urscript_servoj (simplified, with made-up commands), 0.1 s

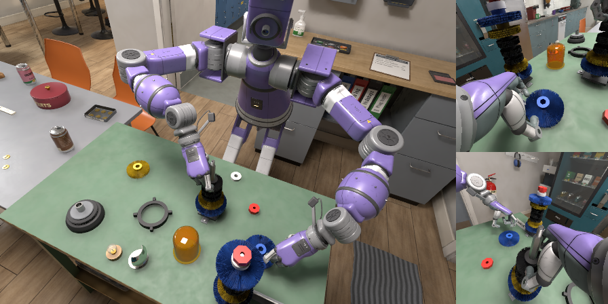R joints 121 42 -97 112 76 -43 55, 500 6 165, -18 34 -92, 88 48 0, 27, tips 17 18 107, 16 75 108, 6 45 65, -10 42 58. L joints 101 58 -88 76 120 -45 -22, 572 249 51, -19 -34 -92, -87 50 0, 30, tips 15 -16 107, 16 -78 107, 6 -43 74, -10 -40 66. Torso joints 399. Base. Camera 948 197 776, -68 -23 -70, -39 92 8
right: servoj([2.1130, 0.7380, -1.6940, 1.9535, 1.3184, -0.7537, 0.9686])
right: rq_move(183)
right: set_thumb([0.017, 0.018, 0.107])
right: set_index([0.016, 0.075, 0.108])
right: set_middle([0.006, 0.045, 0.065])
right: set_ring([-0.010, 0.042, 0.058])
left: servoj([1.7545, 1.0074, -1.5278, 1.3265, 2.0895, -0.7898, -0.3892])
left: rq_move(175)
left: set_thumb([0.015, -0.016, 0.107])
left: set_index([0.016, -0.078, 0.107])
left: set_middle([0.006, -0.043, 0.074])
left: set_ring([-0.010, -0.040, 0.066])
set_torso([0.399])
set_base([0.000, 0.000, 0.0000])

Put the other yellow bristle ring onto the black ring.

right: rq_move(174)
right: set_thumb([0.015, 0.016, 0.107])
right: set_index([0.016, 0.078, 0.107])
right: set_middle([0.006, 0.045, 0.071])
right: set_ring([-0.010, 0.041, 0.063])
left: set_thumb([0.016, -0.016, 0.107])
